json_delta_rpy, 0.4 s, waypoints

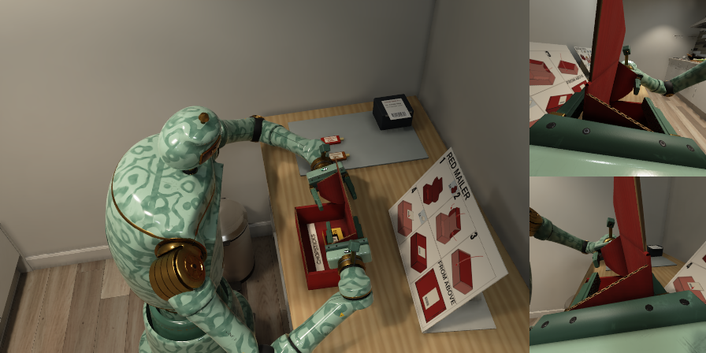R 516 -22 175, -6 100 1, 98 6 18, 65. L 507 60 182, 22 -98 1, -96 -22 -18, 88. Base. Camera 399 -859 1225, -7 70 -71, 100 1 -8

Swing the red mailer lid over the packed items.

{"right": {"position": {"x": -27.5, "y": -4.1, "z": -17.7}, "rotation": {"roll": 2.6, "pitch": -16.6, "yaw": -0.1}, "grip": 0.54}, "left": {"position": {"x": -27.0, "y": -5.0, "z": -18.0}, "rotation": {"roll": 2.6, "pitch": -17.0, "yaw": -0.3}}}
